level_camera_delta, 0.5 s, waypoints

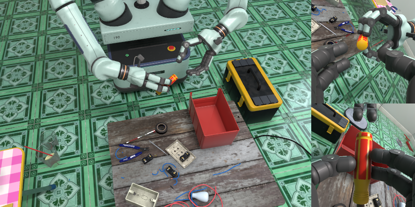R 45 769 692, 93 38 2, 24 -55 -80, 19, tips 0 -22 158, 15 19 160, -15 21 160. L 120 718 750, -72 46 -52, -66 -70 28, 48, tips 0 36 177, 15 -34 178, -15 -34 178. Camera 999, -1 79 61, 100 1 0

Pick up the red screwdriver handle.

R514491511500500499486t500513493i500487494m500487494 L500500500500500500499t500500500i500500500m500500500
